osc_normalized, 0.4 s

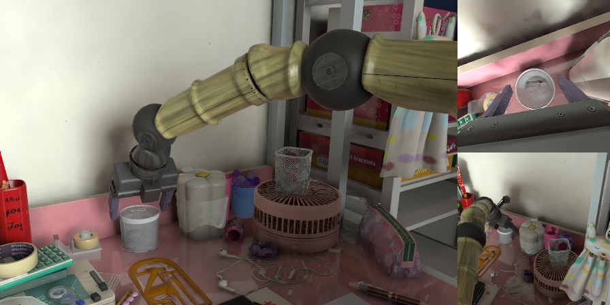R 419 706 78, 45 32 -84, 58 -81 0, 91. Camera -336 426 394, 96 13 -24, 14 -99 2

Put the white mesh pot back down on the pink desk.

[-0.024, -0.110, 0.377, 0.001, 0.000, -0.041, -0.65]
